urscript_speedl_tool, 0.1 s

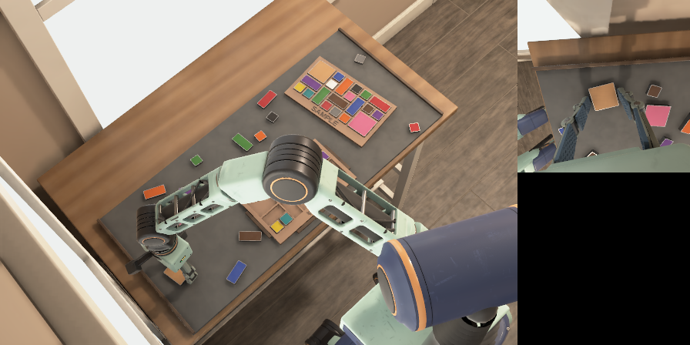R -288 1511 475, 0 100 0, -80 0 60, 62. Base. Camera 1547, -6 90 43, 100 7 0

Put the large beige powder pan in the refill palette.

speedl(in_tool([0.000, 0.000, 0.000, 0.00, 0.00, 0.00]), a=5)
rq_move(164)
set_base([0.000, 0.000, 0.00])
